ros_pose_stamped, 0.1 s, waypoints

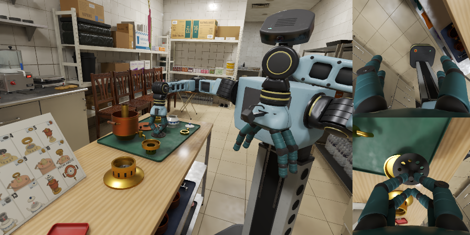R 370 -400 130, 11 13 -99, -75 66 0, 6, tips 19 -11 130, 19 11 131, -19 5 130, -19 -5 130. L 362 195 284, 0 0 -100, 0 -100 0, 112, tips 19 66 131, 19 -66 131, -19 -66 131, -19 66 131. Base. Camera 765 452 510, -48 -82 -31, -87 49 5
right_pose: {position: {x: 0.3705, y: -0.3998, z: 0.1298}, orientation: {x: -0.411, y: 0.908, z: 0.035, w: 0.076}}
right_gripper: {position: 0.0055}
right_thumb: {thumb_x: 0.0186, thumb_y: -0.0110, thumb_z: 0.1304}
right_index: {index_x: 0.0186, index_y: 0.0107, index_z: 0.1308}
right_middle: {middle_x: -0.0186, middle_y: 0.0054, middle_z: 0.1300}
right_ring: {ring_x: -0.0186, ring_y: -0.0049, ring_z: 0.1302}
left_pose: {position: {x: 0.3618, y: 0.1947, z: 0.2844}, orientation: {x: -1.000, y: 0.000, z: 0.001, w: 0.001}}
left_gripper: {position: 0.1117}
left_thumb: {thumb_x: 0.0186, thumb_y: 0.0661, thumb_z: 0.1310}
left_index: {index_x: 0.0186, index_y: -0.0661, index_z: 0.1311}
left_middle: {middle_x: -0.0186, middle_y: -0.0661, middle_z: 0.1311}
left_ring: {ring_x: -0.0186, ring_y: 0.0661, ring_z: 0.1310}
base: {forward: 0.0000, left: 0.0000, turn_left: 0.000}

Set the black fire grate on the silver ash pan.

right_pose: {position: {x: 0.4771, y: -0.3339, z: 0.1398}, orientation: {x: -0.409, y: 0.908, z: 0.038, w: 0.080}}
right_gripper: {position: 0.0000}
right_thumb: {thumb_x: 0.0186, thumb_y: 0.0047, thumb_z: 0.1231}
right_index: {index_x: 0.0186, index_y: -0.0141, index_z: 0.1181}
right_middle: {middle_x: -0.0186, middle_y: -0.0154, middle_z: 0.1173}
right_ring: {ring_x: -0.0186, ring_y: 0.0156, ring_z: 0.1177}
left_pose: {position: {x: 0.3613, y: 0.1952, z: 0.2844}, orientation: {x: -1.000, y: -0.001, z: 0.001, w: 0.000}}
base: {forward: 0.0001, left: 0.0000, turn_left: 0.001}
